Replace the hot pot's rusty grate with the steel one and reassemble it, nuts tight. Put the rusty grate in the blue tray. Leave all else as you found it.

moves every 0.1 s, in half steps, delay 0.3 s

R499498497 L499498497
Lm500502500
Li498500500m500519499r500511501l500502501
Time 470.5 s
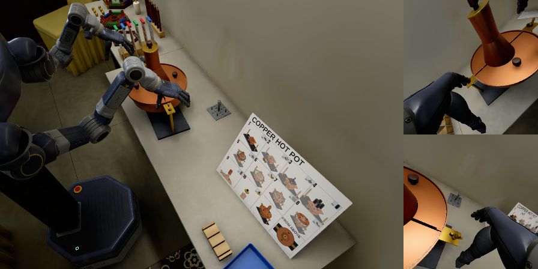C552 R468686442500600500596500528096t515488623i521606624m504606625r487607622l472604602e395690412 L402679513500600499404500472096t515512623i521394624m504394625r487393622l472396602e327685521

Li496500500m500544485r500542494l502524507
Li495500500m501554462r502563467l506554496
Lm502539457r503549448l507560468
Li498500500m502516470l505537455
Lm501504488l501510466
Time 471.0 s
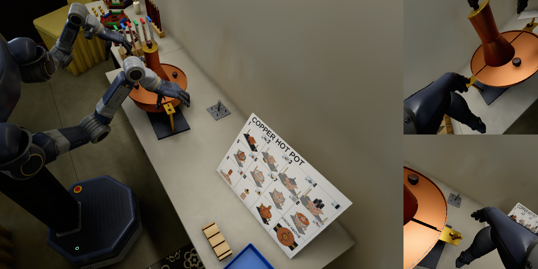C552 R468686442500600500596500528096t515488623i521606624m504606625r487607622l472604602e395690412 L402679513500600499404499472085t515512623i518395624m504429616r487425619l473412608e327685521

Lm500501494
Lm500500496r500500498l500498495
Rm500498500 Lm500500497r500499496l501499497
Ri498500500m500481499r500489501l500498501
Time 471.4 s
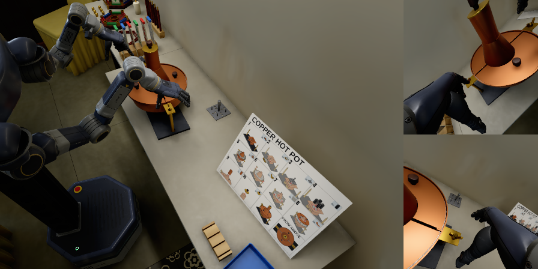C552 R468686442500600500596500528096t515488623i521606624m504606625r487607622l472604602e395690412 L402679513500600499404499472071t515512623i515395624m506456578r490460571l478462564e327685521

Ri496500500m500456485r500458494l502476507 Lr500500498l500500499
Ri495500500m502446462r502437467l506446496 Lr500500499
Rm502461457r503451448l507440468
Ri498500500m502484470l505463455
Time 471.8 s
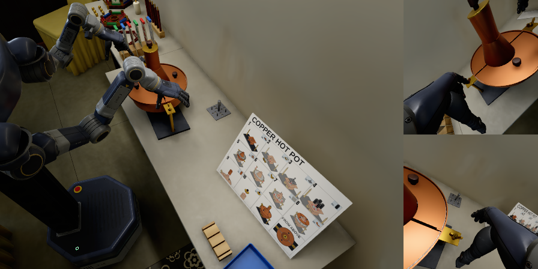C552 R468686442500600500596500528096t515488623i520606624m504593625r487598623l472602604e395690412 L402679513500600499404499472072t515512623i515394624m506456575r490460567l479461560e327685521

Rl501490466
Rm500499494
Rm500500496r500500498l500502495
R499494497m500500497r500501496l501501497 L499494497
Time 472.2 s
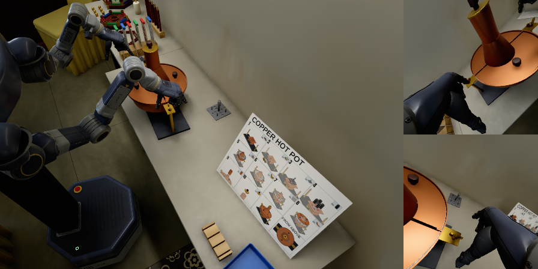C552 R468686442500600500596500528072t515488623i516605624m506544579r490540572l479537569e395690412 L402679513500600499404499472072t515512623i515394624m506456575r490460566l479461560e327685521

R499482497r500501496e500484500 L499482497e500484500
R499468497r500500498l500500499e500468500 L499466497e501468498
R499454497r500500499e500456500 L497454497e500458500
R497446497e503452503 L497446497e505452504
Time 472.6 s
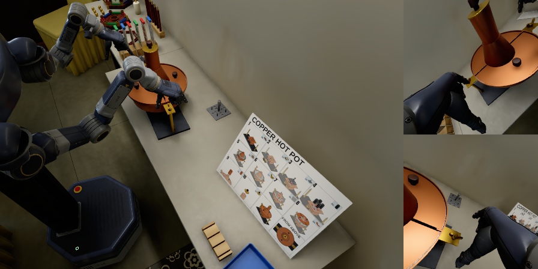C552 R468685442500600500596500528072t515488623i515606624m506544575r490540568l479539560e395690412 L402678513500600499404499472072t515512623i515394624m506456575r490460566l479461560e328684521

R499452497e504454501 L499450497e503454503
R499458497e502458501 L501458498e502458501
R499458497e500460500 L499458497e502462501
R499458497e500460500 L499458496e500462500
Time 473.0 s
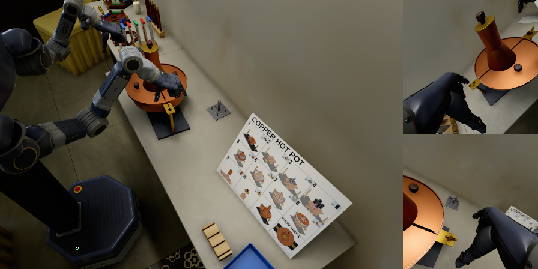C552 R468674442500600500596500528072t515488623i515606624m506544574r490540566l479539560e395681413 L402668513500600499404500472072t515512623i515394624m506456575r490460566l479461560e328675521

R499458497e500458500 L499458496e500460500
R499460496e500460500 L497460497e496460499
R499470497e497466497 L497470497e495470494
R499486497e497482497 L499486497e495486494
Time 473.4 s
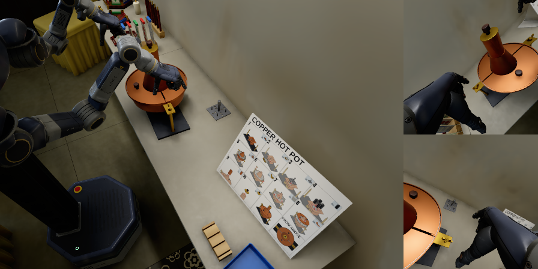C552 R468666442500600500596500528072t515488623i515606624m506544574r490540566l479539560e395672413 L402659513500600499404499472072t515512623i515394624m506456575r490460566l479461560e328666521

hold
hold
L499496497
hold
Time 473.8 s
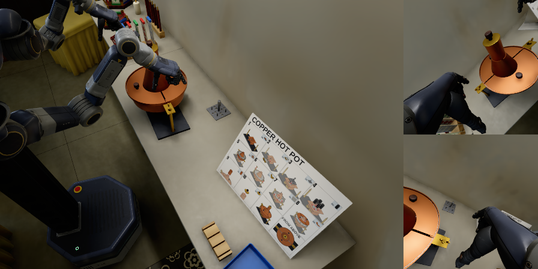C552 R468661442500600500596500528072t515488623i515606624m506544574r490540566l479539560e395665412 L402654513500600499404500472072t515512623i515394624m506456575r490460566l479461560e327660521

hold
R497496497
R501490498503500497500
R504480499506502495500e515500492
R506470500508504494500e525500487
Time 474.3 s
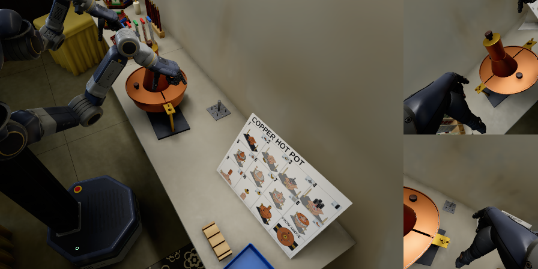C552 R468661442500600500596500528072t515488623i515606624m506544574r490540566l479539560e395665412 L402654513500600499404499472072t515512623i515394624m506456575r490460566l479461560e327660521

R509462499511504491500e531500482
R508456501514502490500e536502480
R504452501514502488500e541502475
R501450503514502488500e546500468
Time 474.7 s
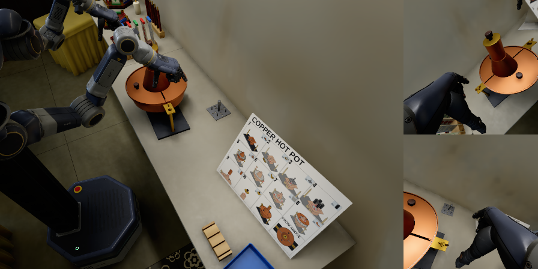C552 R469657442503600503596496526072t515488623i515606624m506544574r490540566l479539560e397665411 L402654513500600499404499472072t515512623i515394624m506456575r490460566l479461560e327659521

R496454505514500490500e549498463
R492462506512498489500e551500458
R487472506509498490500e551500453
R482484505506496494500e550498449
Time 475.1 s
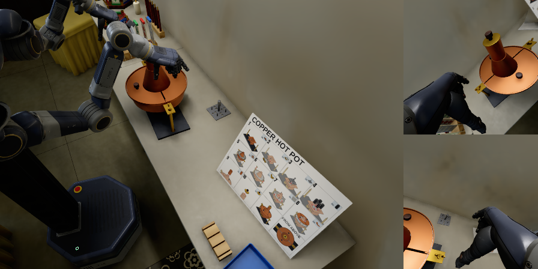C552 R471647444512598513596485523072t515488623i515606624m506544574r490540566l479539560e406665405 L402654513500600499404499472072t515512623i515394624m506456575r490460566l479461560e327659521

R476498503503496497500e549498444
R473512500500496500500e546498441
R471528497497494503500e540496439
R471542493494494506500e536496440
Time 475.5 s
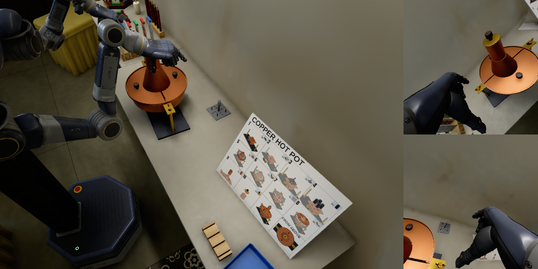C552 R469641446519596520594477524072t515488623i515606624m506544574r490540566l479539560e417665395 L402654513500600499404499472072t515512623i515394624m506456575r490460566l479461560e327659521

R471554486491498510500e531496441
R473558481488500511500e528494444
R472560476486500512500e523494447
R474562471486500512500e518494451
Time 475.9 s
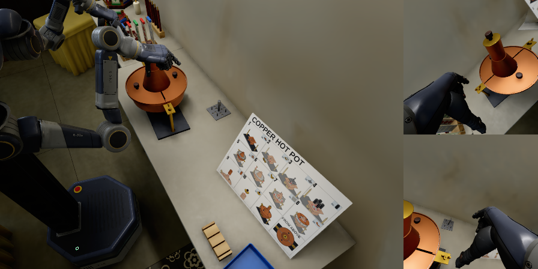C552 R463647446517597518594479528072t515488623i515606624m506544574r490540566l479539560e426665382 L402654513500600499404499472072t515512623i515394624m506456575r490460566l479461560e327660521

R477556472488500513500e514496456
R479548472489502513500e511494466
R483538476491502510500e507496473
R488528479494502506500e504498480
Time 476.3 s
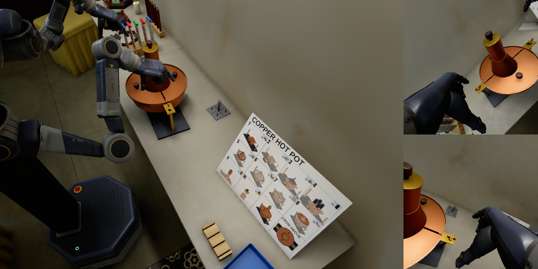C552 R457661441508599508595490529072t515488623i515606624m506544574r490540566l479539560e431664370 L402654513500600499404499472072t515512623i515394624m506456575r490460566l479461560e327659521

R492518487496502505500e504498489
hold
hold
hold
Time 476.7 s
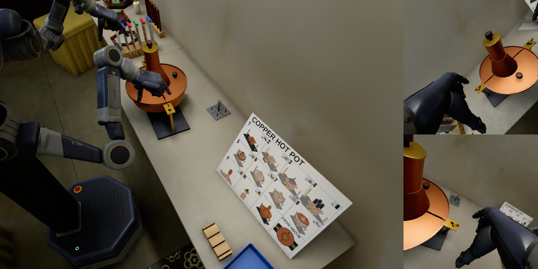C552 R453670436501600501596499528072t515488623i515606624m506544574r490540566l479539560e433663363 L402654513500600499404499472072t515512623i515394624m506456575r490460566l479461560e327660521

hold
R499498496
R497498495
R497498495
hold
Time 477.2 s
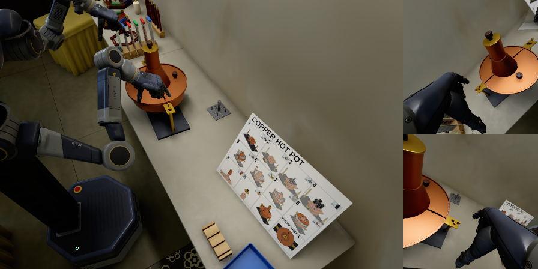C552 R452671435500600500596500527072t515488623i515606624m506544574r490540566l479539560e433663363 L402654513500600499404499472072t515512623i515394624m506456575r490460566l479461560e327660521

hold
R478502497t500502501i500498501 L495514509t500498501i500502501e482506492
R455508496t500510502i500490502 L490532524t500490502i500510502e461514483
R432514495498498499500t500512501i500488501 L484552537t500488501i500512501e455534471
R417516497t500513501i500490500e502496507 L482564545t500487501i500511500e462550461
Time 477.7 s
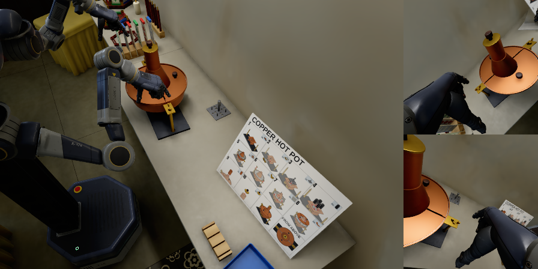C552 R452671435500600500596500527072t515488623i515606624m506544574r490540566l479539560e433663362 L402654513500600499404499472072t515512623i515394624m506456575r490460566l479461560e327660521

R415516496500500500500t500508500i500494499e524460497 L480566548503500499500i500506499e470552455
R422516494i500491499e533438496 L484562545i500509499
R439514493t500503498i500489500e525446502 L487550534t500497498i500511500
R458510495t500509500i500489500e515462507 L491534522t500493499i500511500
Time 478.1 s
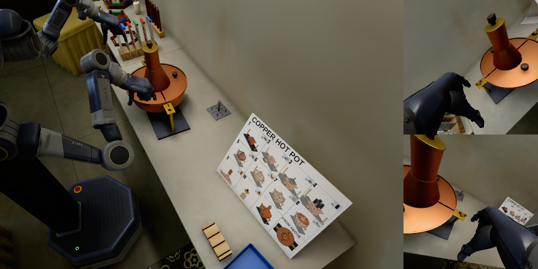C552 R439674435500600500596500528053t515500626i515592626m506544574r490540566l479539560e432664364 L400665521500600499404499472053t515500626i515408626m506456575r490460566l479461560e319666515

R476504497t500511500i500495500e510478503 L494516511t500490500i500505500
Rt500511500i500495500e504490501 Lt500489500i500505500
Rt500501500i500495500 Lt500497500i500506499m500500499l500500499
Rt500512498i501482497m500500498r500500498l500500498 L499498497t501486498i502518497m500500497r500500497l500500498
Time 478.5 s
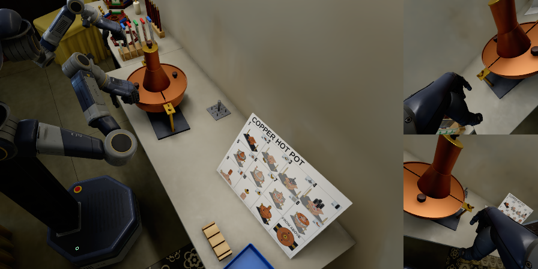C552 R425677434500600500596500528040t515507625i515580626m506544574r490540566l479539560e437654364 L397676529500600500404500472039t515493624i515420626m506456575r490460566l479461560e315674507

Rt500503500i499500500m500499500r499500500l501500500 Lt500497500i499500500m500500501r499500500l501500500
Rt501513498i501492498m500500499r500500499l500500499 Lt500488498i500507499m500500499r500500499l501500499 B501499501
Rt500497500i499508501m500500501r500500501l500500501 Lt499504500i499491501m500500501r500500501l500500501 B506493506
Lr500500501 B517483516
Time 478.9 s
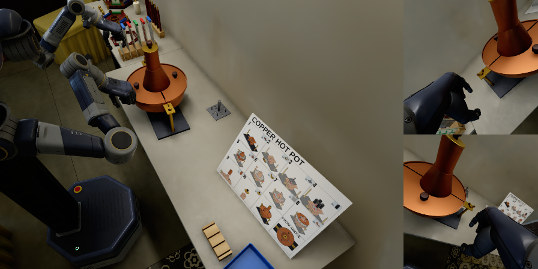C552 R424677434500600500596500528025t515517624i516570625m506544574r490540566l479539559e438652364 L397677530500600500404500472024t515482624i516430624m506456573r490460565l478461559e314674507

Rt499494501 Lm500500501 B528472525
Lt500502501 B535465531
B536463533
B533467531
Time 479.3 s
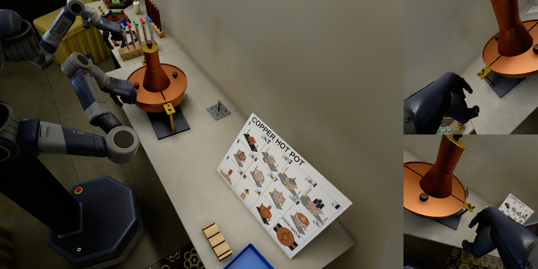C552 R426676434501600499595500530022t515521624i515573625m506543574r490540566l478539560e443653364 L396677530501600500405501470022t515479624i516427625m506457574r490460566l479461559e316674504

B525475523
B513487513
hold
hold
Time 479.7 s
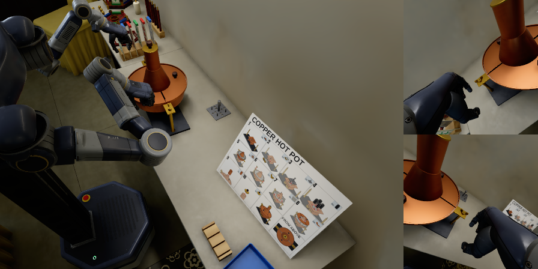C552 R444677431499600500592501539026t515518624i515575625m506543574r490540566l478539560e464653364 L405677523499600501408500461025t515481625i515425625m506456574r490460566l478461560e325674491

hold
hold
hold
hold
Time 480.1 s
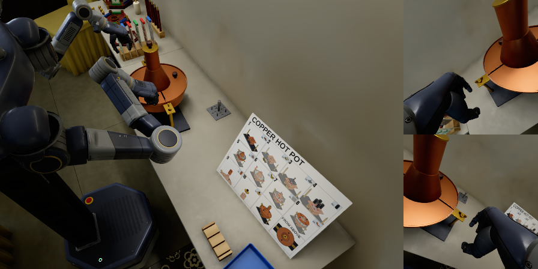C552 R446677432500600500591500541026t515518624i515575625m506543574r490540566l478539560e469652366 L405677524500600500409500459025t515481625i515425625m506456574r490460566l478461560e327674488

hold
hold
hold
hold
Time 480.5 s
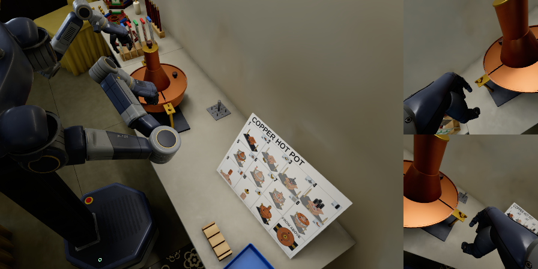C552 R447677432500600500591500541026t515518624i515575625m506543574r490540566l478539560e469653365 L406677523500600500409500459025t515481625i515425625m506456574r490460566l478461560e327674489

R514508509e507488495 L518508500
R529520523e511476492 L538518505
R540528537e507484495 L553528510
R545534544e500498500 L560534513
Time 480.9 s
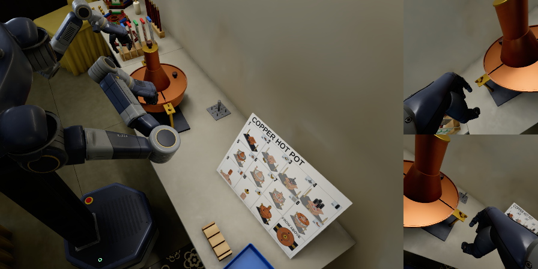C552 R446677432500600500591500541026t515518624i515575625m506543574r490540566l478539560e469653365 L405677524500600500409500459025t515481625i515425625m506456574r490460566l478461560e327674489

R541534540e497506501 L555536511
R532532531e496508503 L543532507
R518530518 L526528501
R507530508 L512528499
